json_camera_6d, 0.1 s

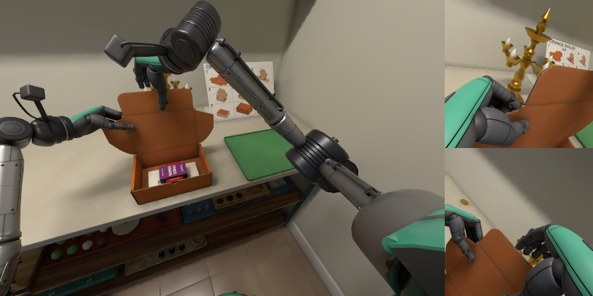R -176 -136 393, -32 50 80, -64 -74 21, 70, tips 15 4 124, 21 89 126, 4 89 125, -12 90 121, -27 92 108. L -283 -69 480, 80 22 56, 25 72 -65, 0, tips 16 -41 124, 22 -54 125, 3 -51 126, -13 -48 122, -27 -49 109. Base. Head -19 33. Camera 1287, 5 -75 -66
{"right": {"position": [-0.176, -0.136, 0.393], "rotation": [-0.696, 0.450, -0.559, -0.642, -0.738, 0.206], "gripper": 0.070, "thumb": [0.015, 0.004, 0.124], "index": [0.021, 0.089, 0.126], "middle": [0.004, 0.089, 0.125], "ring": [-0.012, 0.090, 0.121], "little": [-0.027, 0.092, 0.108]}, "left": {"position": [-0.283, -0.069, 0.480], "rotation": [0.545, -0.658, -0.519, 0.255, 0.720, -0.645], "gripper": 0.000, "thumb": [0.016, -0.041, 0.124], "index": [0.022, -0.054, 0.125], "middle": [0.003, -0.051, 0.126], "ring": [-0.013, -0.048, 0.122], "little": [-0.027, -0.049, 0.109]}, "base": [0.000, 0.000, 0.000], "head": [-0.338, 0.580]}

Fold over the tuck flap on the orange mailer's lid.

{"right": {"position": [-0.198, -0.139, 0.416], "rotation": [-0.678, 0.455, -0.577, -0.678, -0.691, 0.252], "gripper": 0.070, "thumb": [0.015, 0.004, 0.124], "index": [0.021, 0.090, 0.126], "middle": [0.004, 0.089, 0.125], "ring": [-0.012, 0.090, 0.121], "little": [-0.027, 0.092, 0.108]}, "left": {"position": [-0.284, -0.068, 0.483], "rotation": [0.545, -0.661, -0.516, 0.256, 0.717, -0.648], "gripper": 0.000, "thumb": [0.018, -0.071, 0.109], "index": [0.020, -0.039, 0.119], "middle": [0.004, -0.041, 0.120], "ring": [-0.012, -0.043, 0.119], "little": [-0.028, -0.049, 0.109]}, "base": [0.000, 0.000, 0.000], "head": [-0.337, 0.580]}
